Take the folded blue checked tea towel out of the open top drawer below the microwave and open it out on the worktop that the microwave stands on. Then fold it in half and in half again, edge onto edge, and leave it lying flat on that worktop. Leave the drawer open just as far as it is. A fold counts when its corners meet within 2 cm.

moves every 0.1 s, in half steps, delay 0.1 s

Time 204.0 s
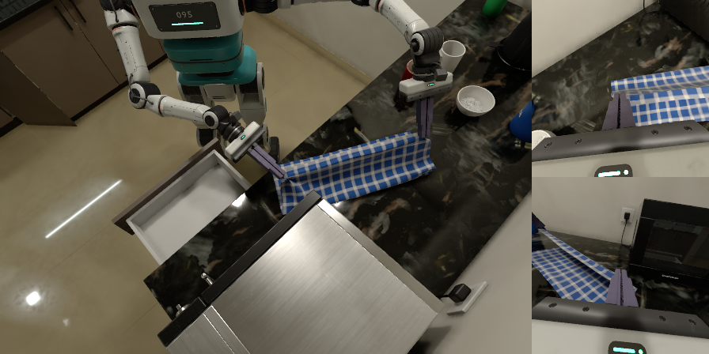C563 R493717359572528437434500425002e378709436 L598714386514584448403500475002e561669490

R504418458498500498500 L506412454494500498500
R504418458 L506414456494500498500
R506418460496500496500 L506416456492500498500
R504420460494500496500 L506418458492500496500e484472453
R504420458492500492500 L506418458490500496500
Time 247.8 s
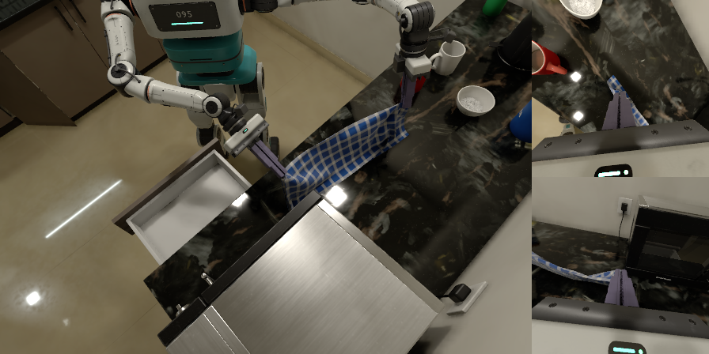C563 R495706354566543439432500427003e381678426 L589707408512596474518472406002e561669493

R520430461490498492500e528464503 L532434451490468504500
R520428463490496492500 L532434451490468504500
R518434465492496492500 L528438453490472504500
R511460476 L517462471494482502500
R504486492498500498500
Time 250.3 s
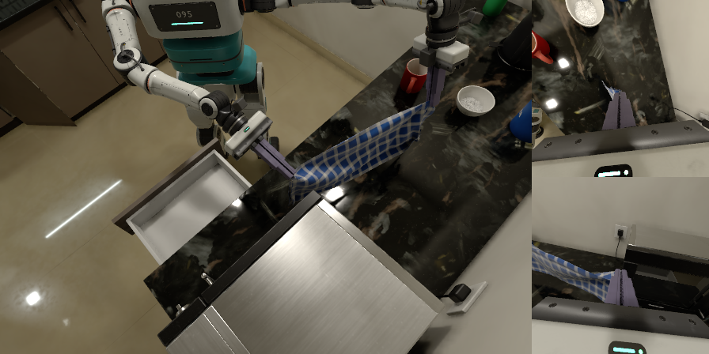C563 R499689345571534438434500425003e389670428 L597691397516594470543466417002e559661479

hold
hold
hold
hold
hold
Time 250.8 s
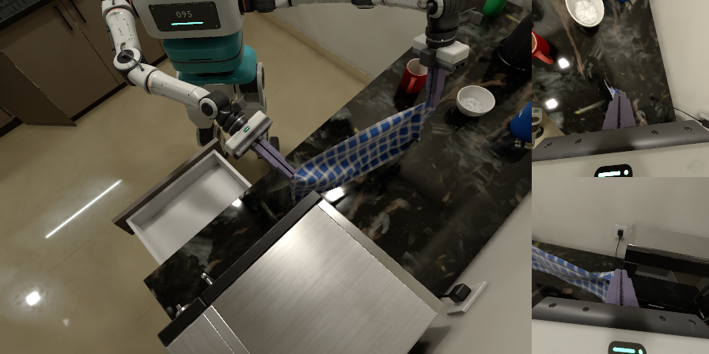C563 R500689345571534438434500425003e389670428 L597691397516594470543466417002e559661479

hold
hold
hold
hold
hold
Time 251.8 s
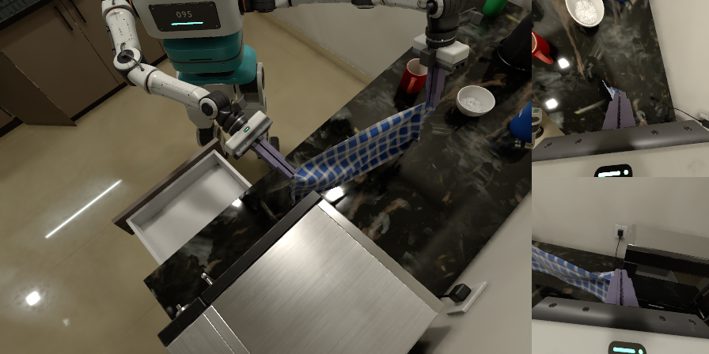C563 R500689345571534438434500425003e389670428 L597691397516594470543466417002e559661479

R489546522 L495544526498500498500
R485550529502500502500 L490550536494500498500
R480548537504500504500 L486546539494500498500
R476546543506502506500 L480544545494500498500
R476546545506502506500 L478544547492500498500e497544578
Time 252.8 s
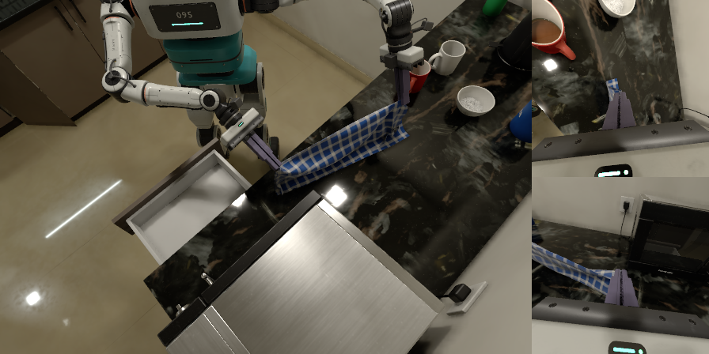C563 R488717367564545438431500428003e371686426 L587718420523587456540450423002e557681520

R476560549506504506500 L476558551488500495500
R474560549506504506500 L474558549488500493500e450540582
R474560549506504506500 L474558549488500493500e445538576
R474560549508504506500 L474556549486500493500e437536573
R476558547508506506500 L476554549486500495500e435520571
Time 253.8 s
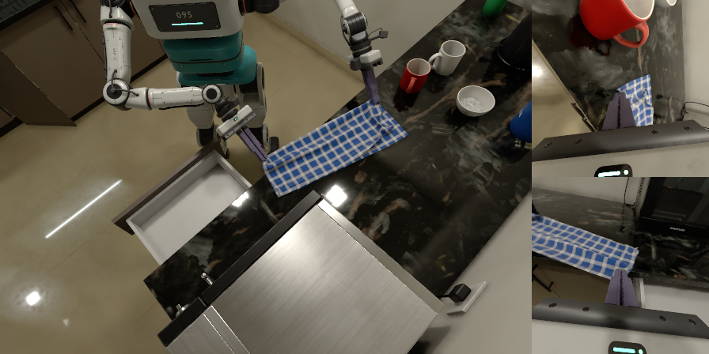C563 R477743389556556439426500432003e363700430 L575744442531575441534434434002e533686554

L498504504498500500500e498490506
hold
hold
hold
hold
L500498500500500500511e502490500
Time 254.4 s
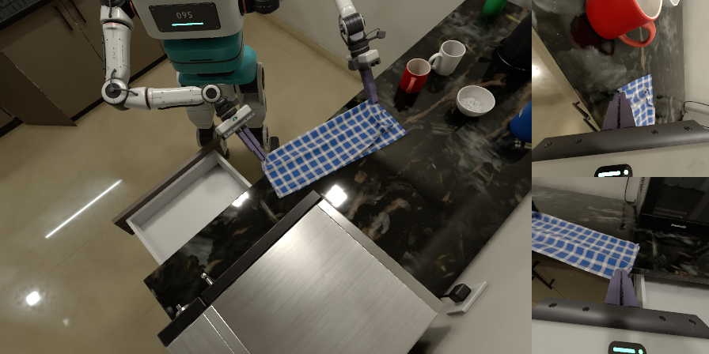C563 R476743389556556439427500432003e363699429 L575744443531574441534433434002e533685554

L500494500500500500516e504484500
L500492500e506478500
L500492500500500500520e506478500
L498492502e504474502
L496490506e500472506
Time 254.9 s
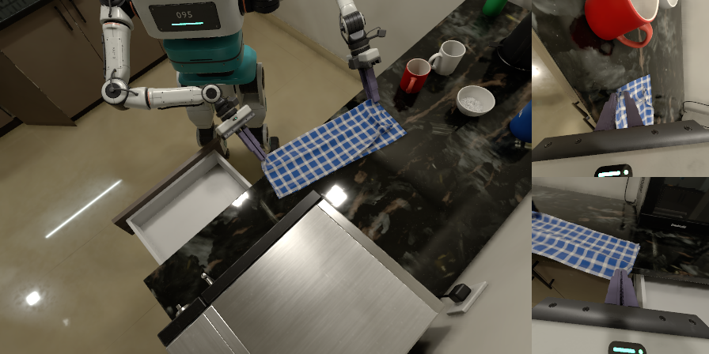C563 R476744389556556439427500432003e363699429 L575743443531574441535433434022e534679554

L493478516e494456510
Re502500500 L489468522e491426512
L485462519502504498500e496394498
L485462513506508496500e501370482
L486470499512518495500e510386464
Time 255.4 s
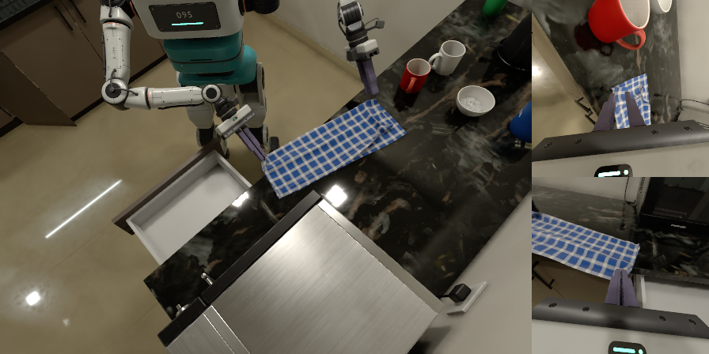C563 R476743389556556439426500432003e363699429 L572735447531575441532434432022e533655554

L488482489518526493500
L493488484520528491500
L493490480520530491500
L493490478520530491500
L493488478520528491500
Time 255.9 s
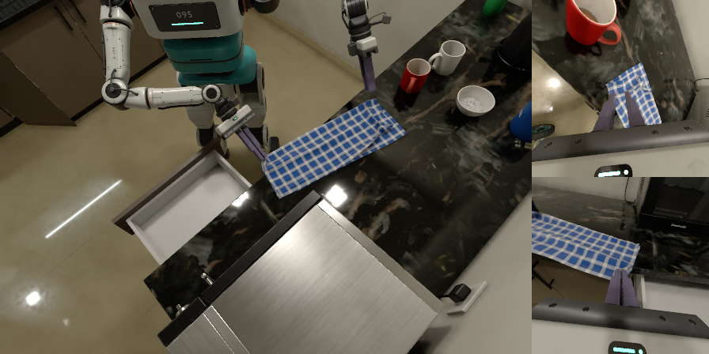C563 R476743389556556439426500432003e363699429 L569730443523583449509446416022e539640542

L493488480520528491500
L495490480521530489500
L497490478521530489500
L497492478520528491500
L499494480520530491500
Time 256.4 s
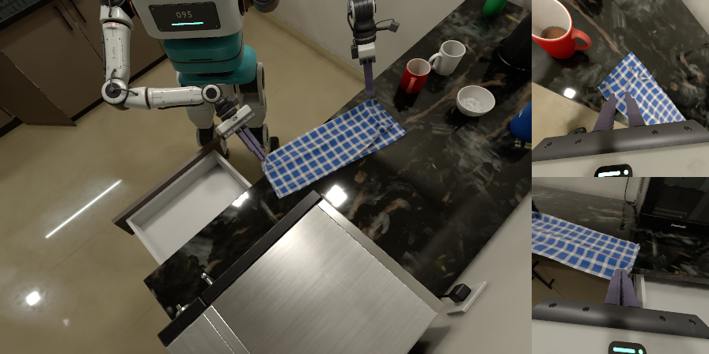C563 R476743389556556439427500432003e363699429 L568727437518590461479465409022e546638532

L501496480516532493497
L501498478512532495500
L501500480510534494500
L501500480510536494500
L503500480510536496500
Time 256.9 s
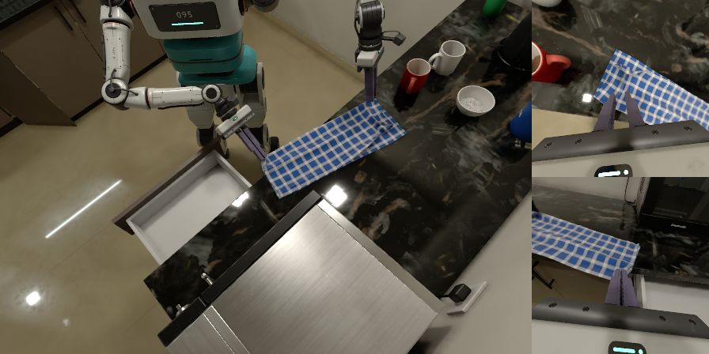C563 R476743389556556439427500432003e363699429 L568726432513594469449480416019e551641523

L505504480510534496500e519524475
L505504480510534496500
L505504480510536494500
L505504480510536494497
L505504480508536496500
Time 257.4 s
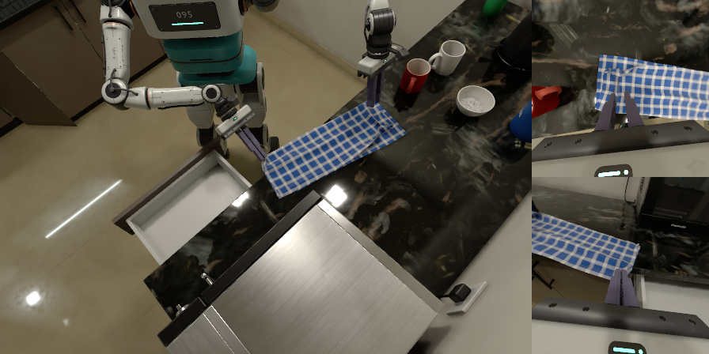C563 R476743389556556439427500432003e363699429 L569727426507597476423490437019e556647515

L505504480508536496496
L507506480510534494500
L507506480510534494500
L507504480510536496500
L507504482510534496500
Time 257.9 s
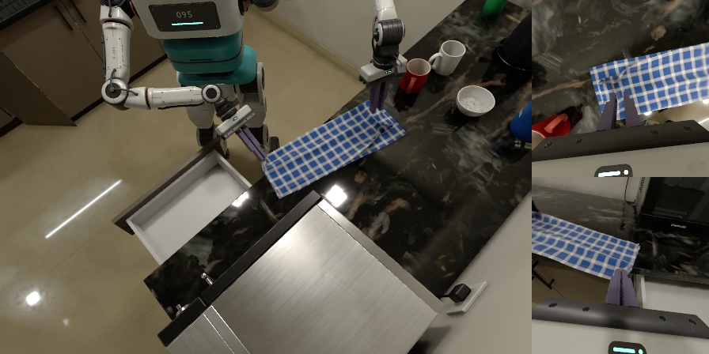C563 R476743389556556439427500432003e363699429 L571728421503599483406498466015e559654505

L502502490506520496500
L500500496
R500500502
L500500500
L496506496
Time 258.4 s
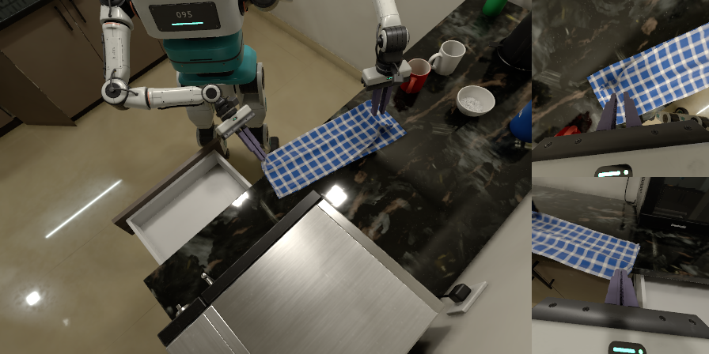C563 R476743389556556439427500432003e363699429 L571729419503599487402500479015e560656502

L483526473508502498500
L468550449516506495500
L463564440520506493500
R500500498 L466562446518504493500
L479550469510502494500
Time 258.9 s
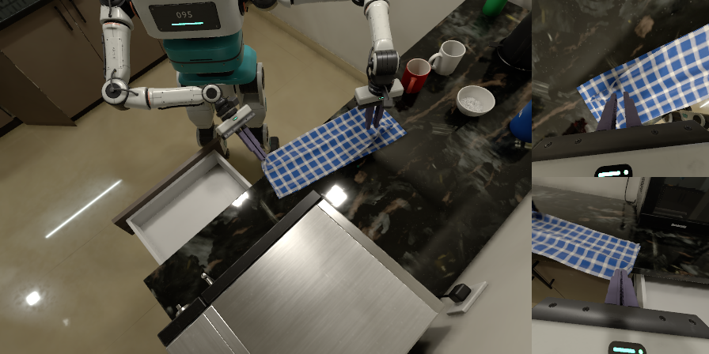C563 R476744389556556439427500432003e363699429 L565740408506600499402506483015e560675482

L493536488502502498511
L498522498
R500500500 L500512500498500500527
L506506500498500502500
L512504503500500506540
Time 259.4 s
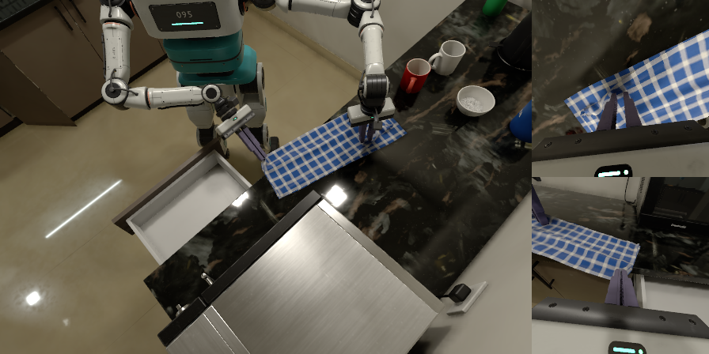C563 R476743389556556439427500432003e363699429 L563747405508600501402508484015e559678480

L514506503500500506530
L516506503500500502525
L520506505
L520506505500500502517
L524506505
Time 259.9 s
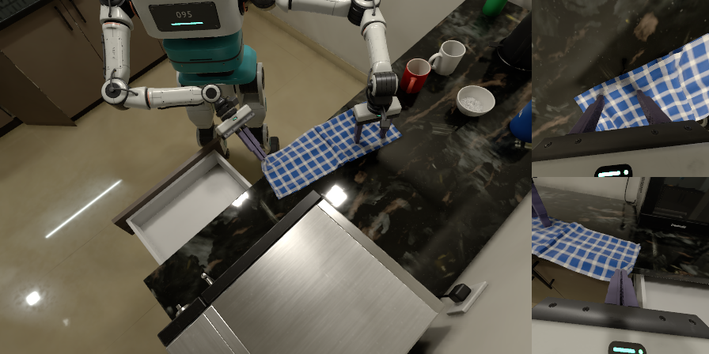C563 R476743389556556439427500432003e363699429 L567747406504600500401504484086e560677481

L520506503500500500517
L522504505
L520506505500500500517
L524504505
L520504503502500500500
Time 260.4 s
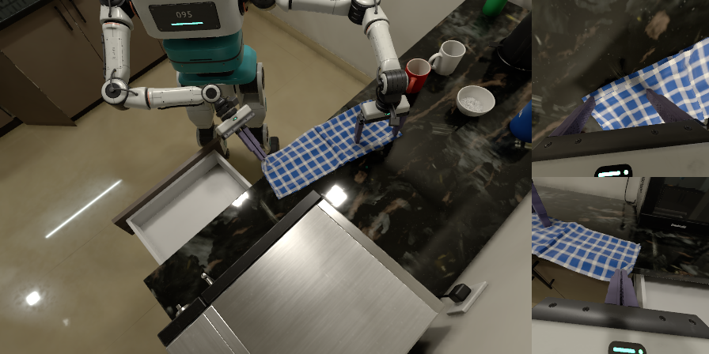C563 R476743389556556439427500432003e363699429 L573747407502600500401502483127e560676481

L522504503
L520504505
L514502505500500498500
L510498502
L516496503
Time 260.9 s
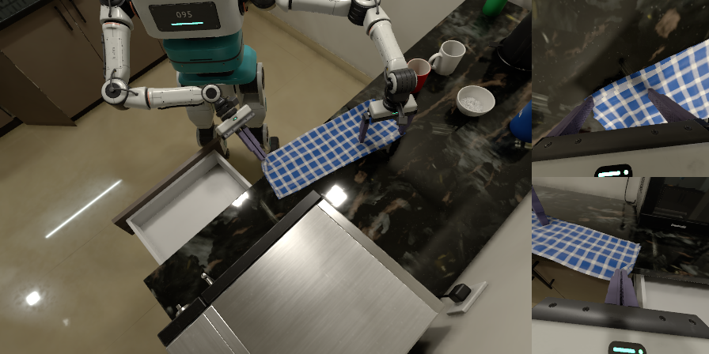C563 R476743389556556439427500432003e363699429 L576747408501600500401501483127e560677481

L520490505
L506472506
L488454509
L475444511
L476446509
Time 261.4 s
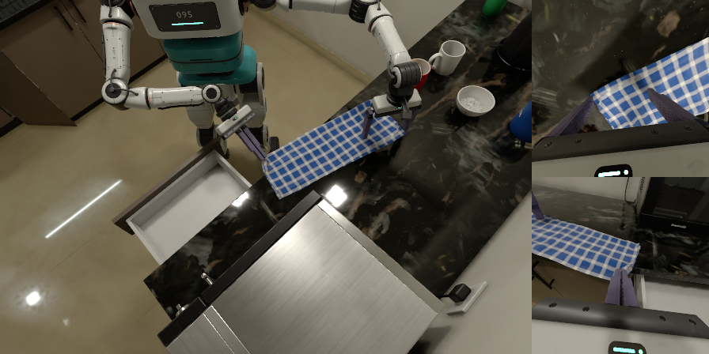C563 R476743389556556439427500432003e363699429 L577739410502600500401502483127e560673483

L484470505
L494492502
hold
hold
L518508507500516500474
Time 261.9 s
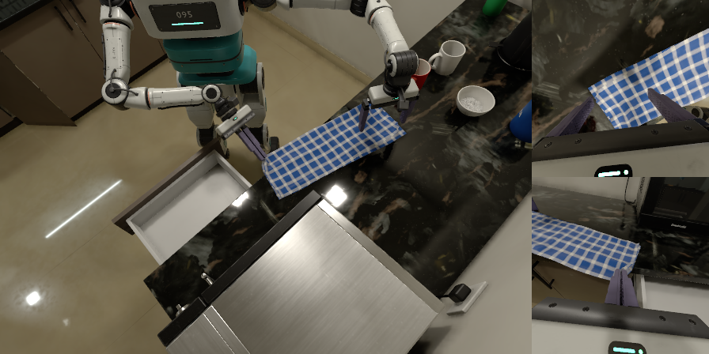C563 R476743389556556439427500432003e363699429 L574734411502600500401502483127e560672484

L534514511500530502460
L539518514500536502460
L539520516500536500460
L539518514500536500460
L539518514500534500460
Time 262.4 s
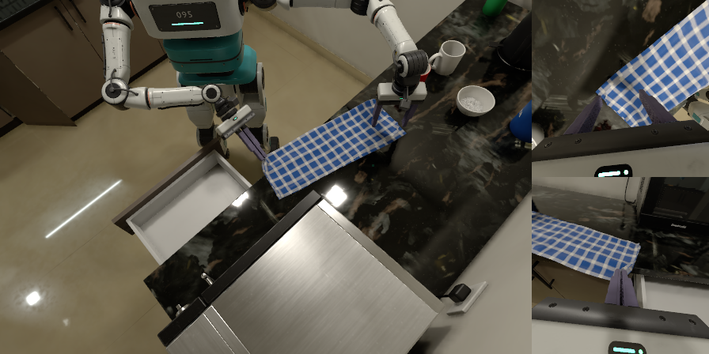C563 R476743389556556439427500432003e363699429 L583738414501600500401501513087e561671486

L534522511500530500460
L528522511500524500460
L520526507500514500460
L514528507
L506522502
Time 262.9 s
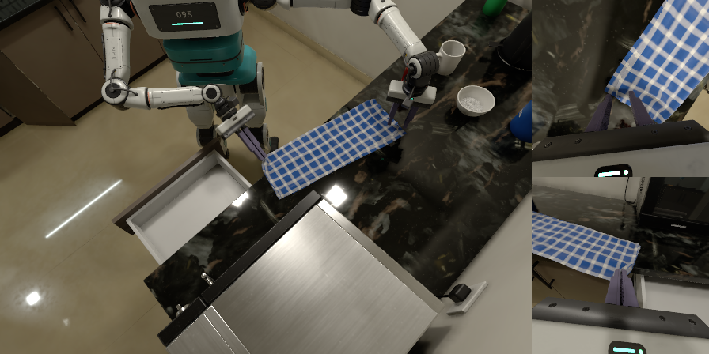C563 R476743389556556439427500432003e363699429 L591744417500600500406500534032e561672485

L502512500
L500506500
hold
hold
hold
L500498500500500500468
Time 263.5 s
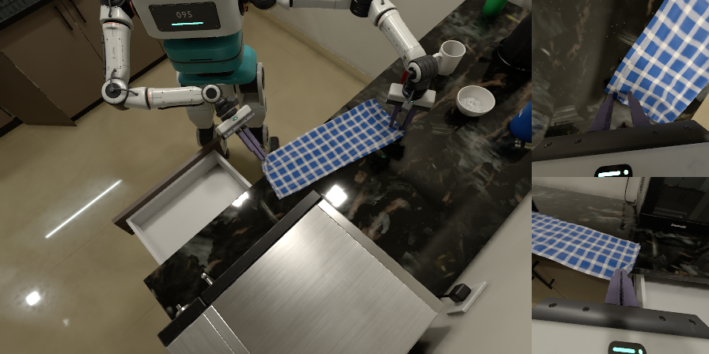C563 R476743389556556439427500432003e363699429 L592747417500600500406500533032e561673485

L500498500500502500500
L500500500500504500500
L500500500500500500500
hold
L500500500500498500500
hold
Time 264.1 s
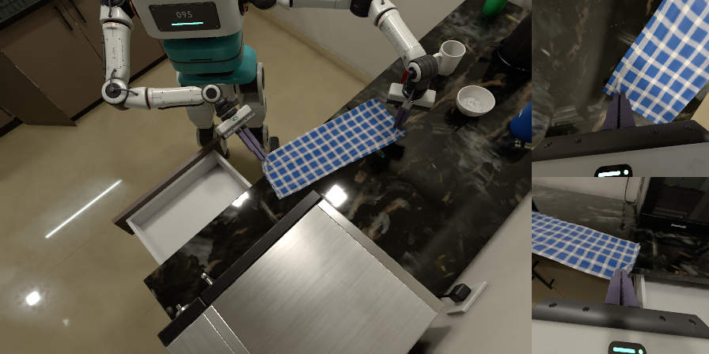C563 R476743389556556439427500432003e363699429 L592747417500600500406500534002e561672485

hold
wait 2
L500496500
L500488500
L498472498
L498456494
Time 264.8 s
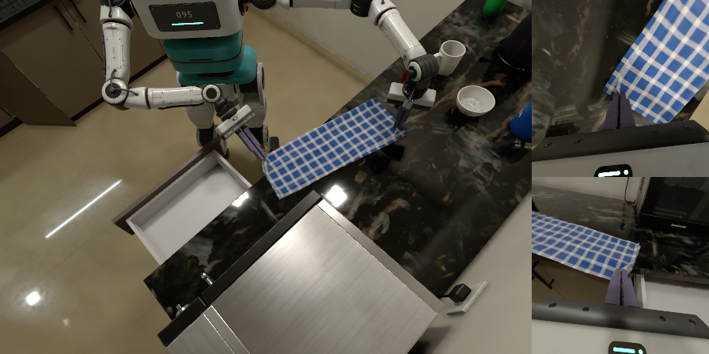C563 R476743389556556439427500432003e363699429 L591745417500600500406500534002e561672485

L498446494
L496444494
L494442494
L496446494
L498468496
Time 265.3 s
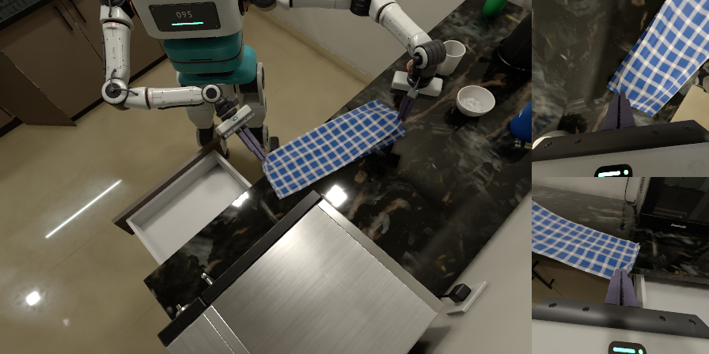C563 R476743389556556439427500432003e363699429 L590729415500600500406500534002e560672483

hold
L500500500
hold
R500500500
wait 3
L508528492
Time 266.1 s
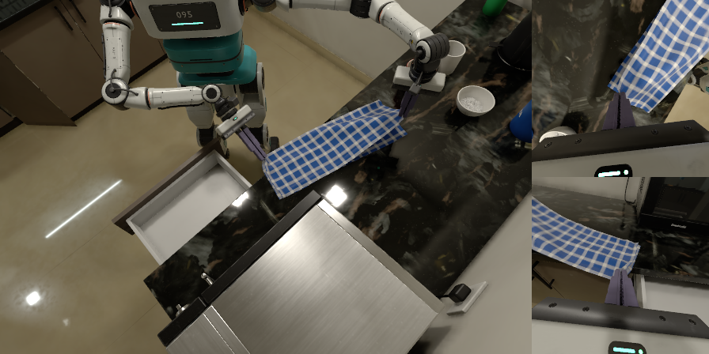C563 R476743389556556439427500432003e363699429 L590727415500600500406500534002e560672483

L515554483
L515560481
L513554487
L510548490
L510544490500500500511
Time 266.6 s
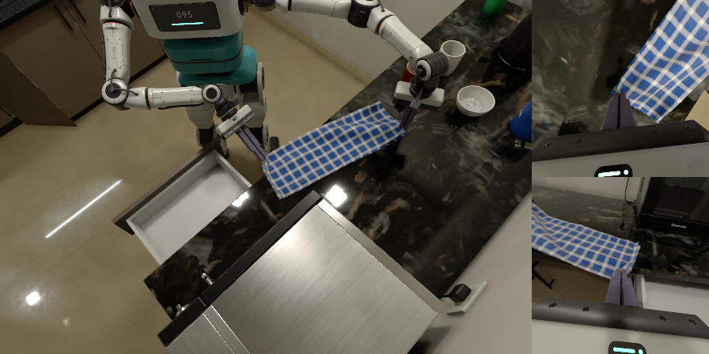C563 R476743389556556439427500432003e363699429 L594741411500600500406500534002e559678477

L506534492
L502520496500500498522
L502508500
hold
L500500500
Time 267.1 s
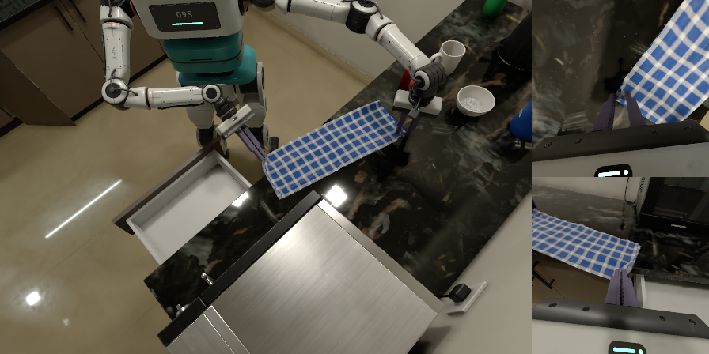C563 R476743389556556439427500432003e363699429 L595747410500600501406500534024e558680475

L500500500498500500508
hold
L504500498
L508500494
L514500493
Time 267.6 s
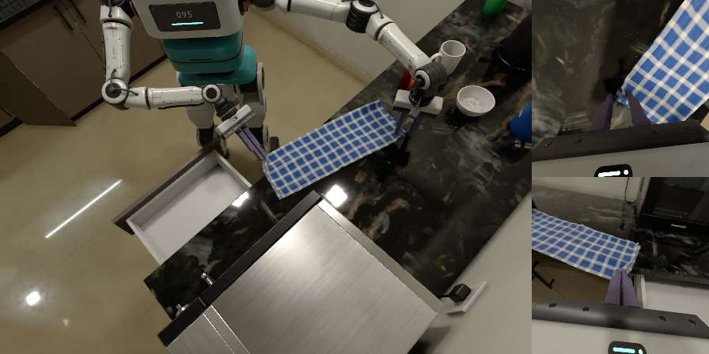C563 R476743389556556439427500432003e363699429 L596747410501600500406501534032e558680475

L520500493
L526500491
L529502489
L529500489
L526496491
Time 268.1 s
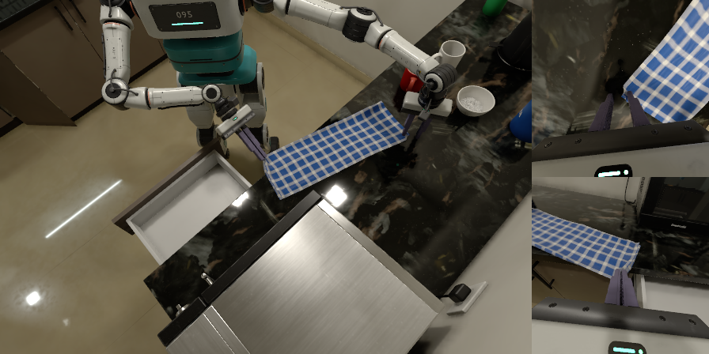C563 R476743389556556439427500432003e363699429 L603747407500600500406500534032e554681465

L520492491500498500500
L500480492498492500500
L478468491496484498505
L458458494494476500500
L438454491490468502508
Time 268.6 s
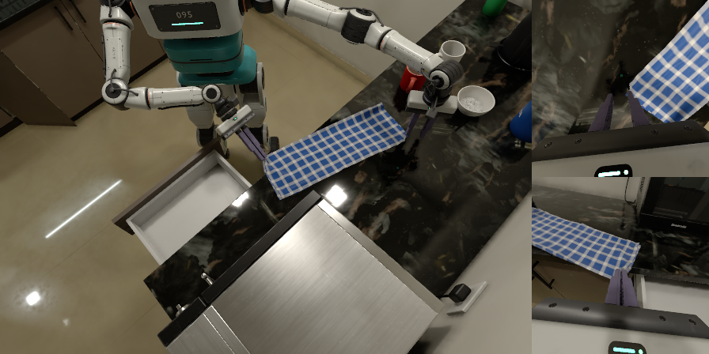C563 R476743389556556439427500432003e363699429 L601741405500600498403501525032e554680464

L428454493490466502500
L428454493490466504504
L430452491488466503500
L434456491490468504500
L458474496494480504500
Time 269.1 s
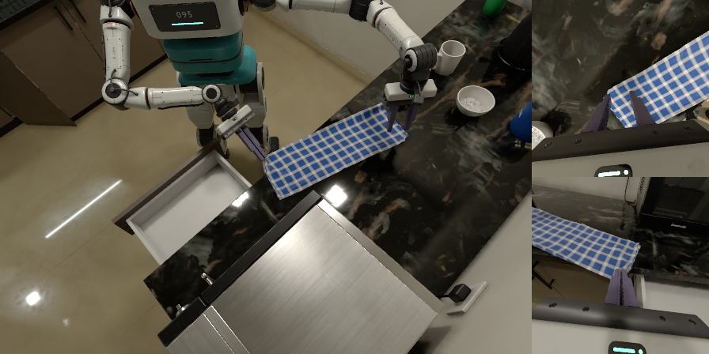C563 R476743389556556439427500432003e363699429 L581727403503599487400502490044e560673483

L486492497
L500500498500498502500
hold
hold
hold
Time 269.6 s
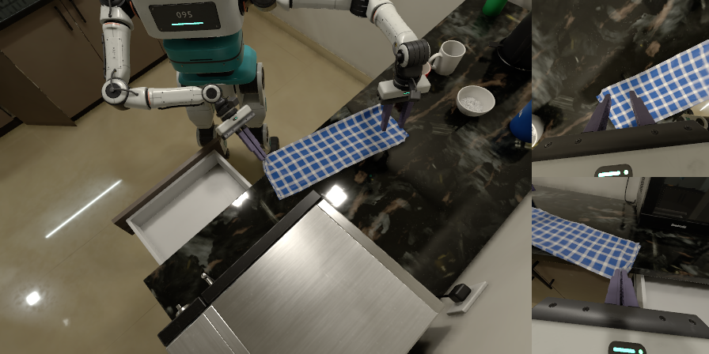C563 R476743389556556439427500432003e363699429 L579726402502599486401500487044e560672484

hold
R500500500500500500511 L482498493500498500500
R500498500500500500524 L465494486500496500500
R500496500 L461492484500494500500
R500494502500500500527 L457494484500494500500
R494486508 L439494477500492500500
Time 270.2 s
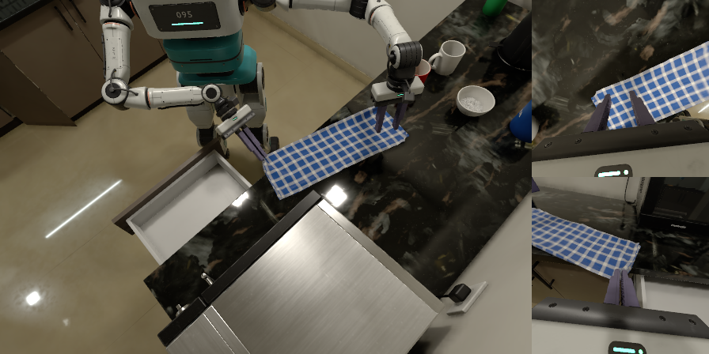C563 R476743389556556439427500432025e363699429 L572725400503599486401500483044e560674481

R483478513 L419494470500488500500e492518466
R464472510502500502500 L406496464500488500500e488520459
R444468504506500504500 L402500464500490500500
R422466495508500506500 L400502464502490502500
R407468486510500510500e418448498 L402504462502490502500
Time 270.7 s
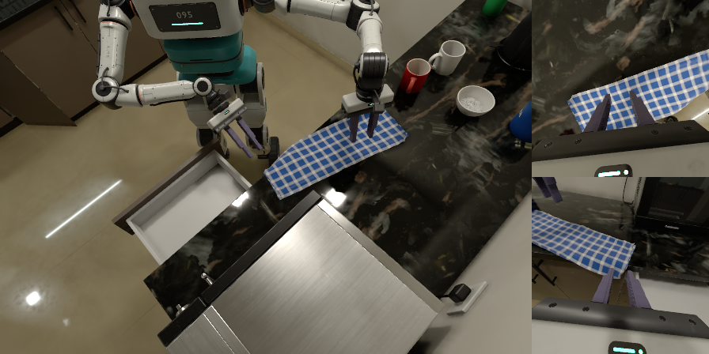C563 R466736391555559441427500432030e351693428 L548724391504599487404501473044e556681468

R401468482512500511500e418436502 L402506462502490500500
R399468479512500511500 L404508462500492500500
R397470479512500511500 L406510464500492502500e463508440
R397474477512500511503 L405514466502492502500e462498444
R397478473512500511500 L405520466500492502500e458500444
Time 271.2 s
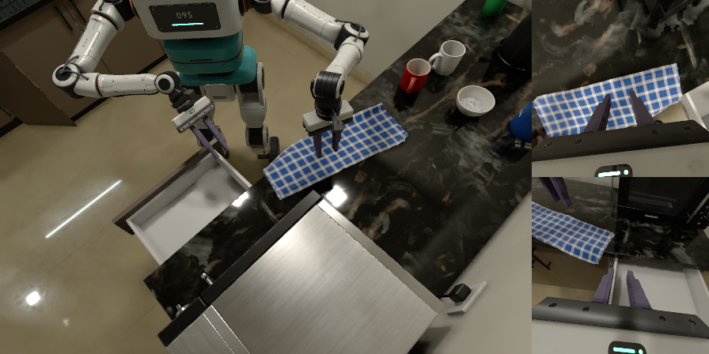C563 R438727386549569447426500432030e328677432 L521726380505599489406500465044e545685451

R397480473512500511500 L407524466500492502500e458502450
R397480473510500508500 L407526468500494502500e454500450
R397482473510500508500 L407526468500494500500e444506447
R395484471510500510500 L409526468500492500500e438516451
R405484474510500508500 L415524470500494502500e440514457
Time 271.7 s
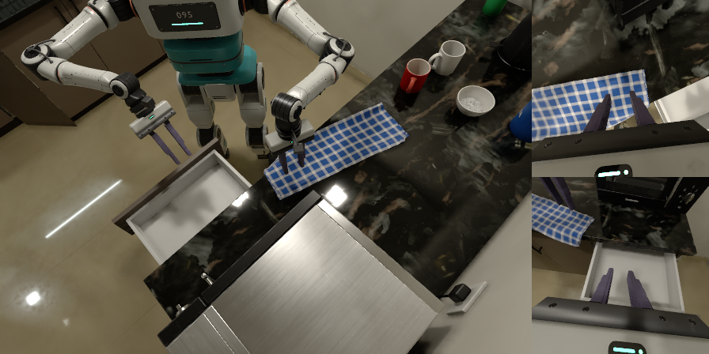C563 R409721379543578454427500432033e311669443 L495733371505599490409501458044e530687436

R443490485 L449516484
R482496495 L484504495500498500500
hold
hold
hold
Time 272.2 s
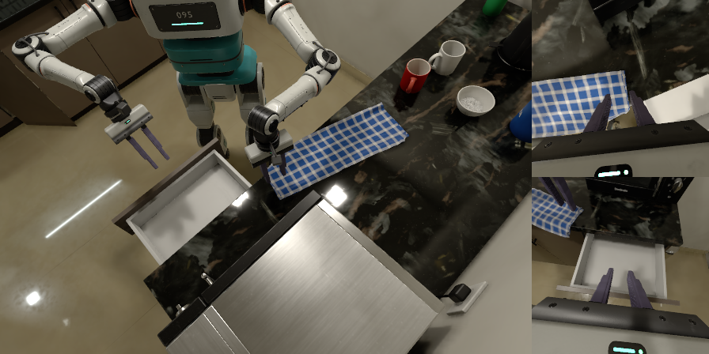C563 R399719376541581457427500432033e308668446 L486736368505599491411501455044e525687433

L500500500
R500500500500500502500
R500500500
hold
hold
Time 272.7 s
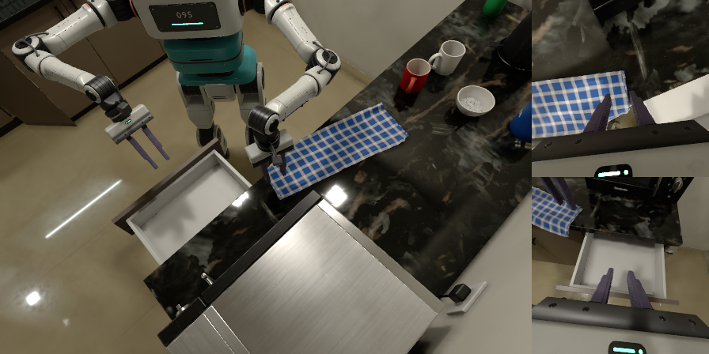C563 R399719376540581457427500432033e309668446 L486736368505599491410500456044e525687433

L492532498506500500496
L486560497512500499500
R500502500 L490554500510500498500
L498530500
L500516500
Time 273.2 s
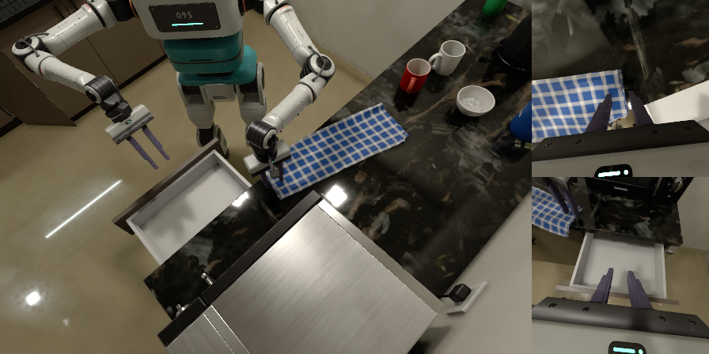C563 R399720376540581457427500432033e309668446 L484746367506600497410504456040e521691431

L500512500
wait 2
L500504500
L500504500500502500460
hold
L500504500500504498500
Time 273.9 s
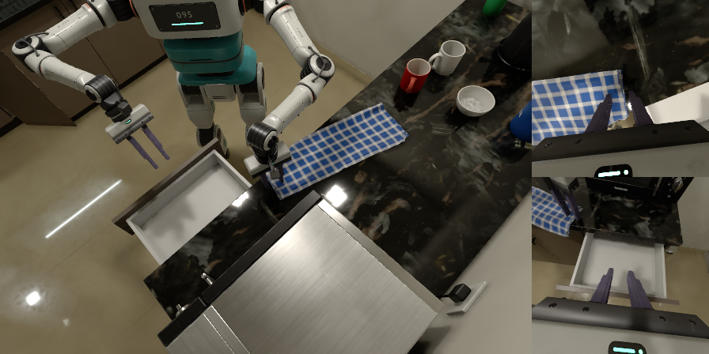C563 R399720376540581457427500432033e309668446 L484747367505600497410503456040e521691432

L500504500500502498500
L500504502500498500500
hold
hold
hold
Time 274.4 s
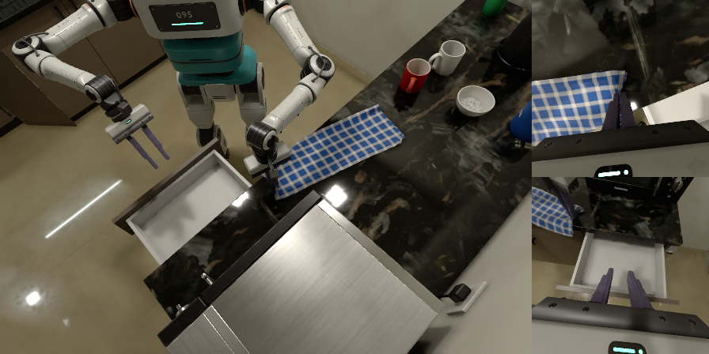C563 R399720376540581457427500432033e309668446 L484747367506600496410504456003e521691432

hold
L506466504500498504500
L514424507498498510500
L522406509496500510500e536460512
L525408513496502508500e539448514
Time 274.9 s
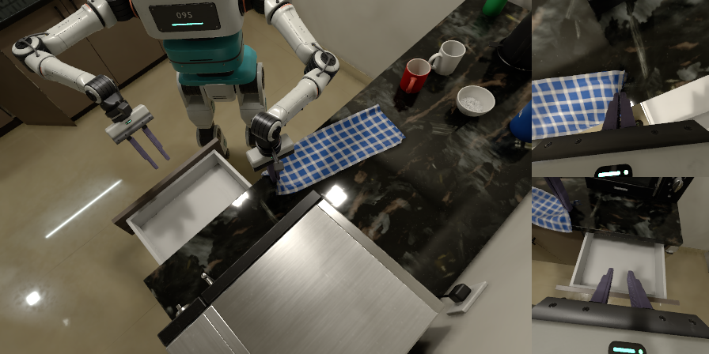C563 R399720376540581457427500432033e309668446 L487734369501600494410498456003e526686433

L533414515498500506500e543440520
L541418522500500506500e543438524
L549424526500500506500e545446532
L557430527498500506500e544450536
L563436529498500504500e542460544
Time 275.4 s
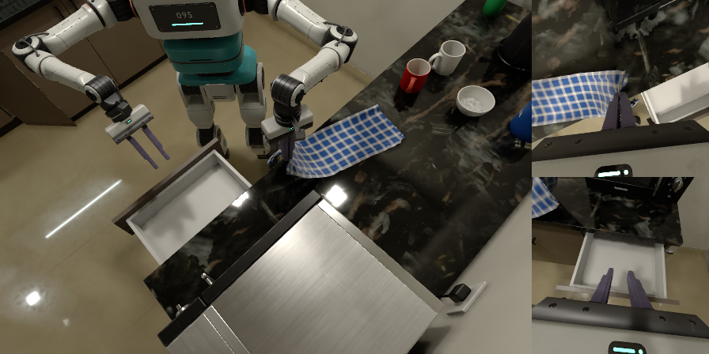C563 R399719376540581457427500432033e309668446 L499712375495600491411492456003e539670441

L567444533498500504500e540476544
L571452535500500504500
L575458535500500504500
L578468538498500504500
L580476540498500504500
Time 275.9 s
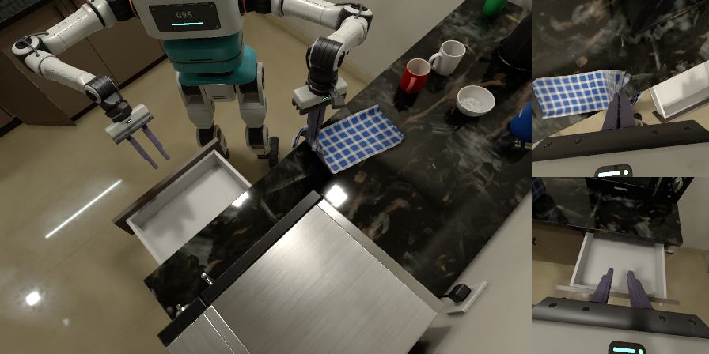C563 R399720376540581457427500432033e309668446 L517699384492599490411488456003e547666451

L582482540500500504500
L584490540500500504500
L584498542498500504500
L578502540498500504500
L547502522
